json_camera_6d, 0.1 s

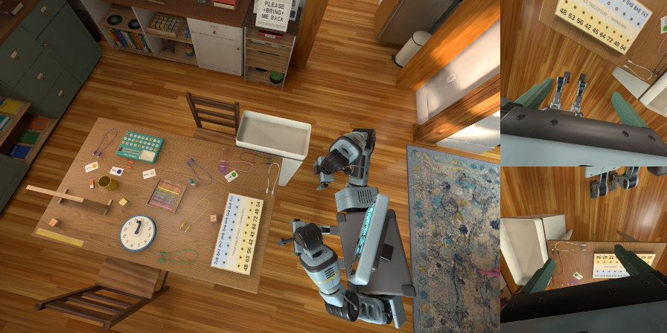R 325 48 1006, -4 34 94, 3 94 -34, 110. L 190 308 906, -4 34 94, -3 -94 34, 110. Base. Camera 1417, 4 -34 -94
{"right": {"position": [0.325, 0.048, 1.006], "rotation": [0.999, -0.012, 0.044, 0.026, 0.939, -0.343], "gripper": 0.110}, "left": {"position": [0.190, 0.308, 0.906], "rotation": [-0.999, 0.011, -0.050, -0.027, -0.939, 0.343], "gripper": 0.110}, "base": [0.000, 0.000, 0.000]}

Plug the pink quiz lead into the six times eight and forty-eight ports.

{"right": {"position": [0.324, 0.047, 1.007], "rotation": [0.999, -0.012, 0.044, 0.026, 0.939, -0.344], "gripper": 0.110}, "left": {"position": [0.189, 0.306, 0.907], "rotation": [-0.999, 0.011, -0.049, -0.027, -0.939, 0.344], "gripper": 0.110}, "base": [0.013, -0.010, -0.013]}
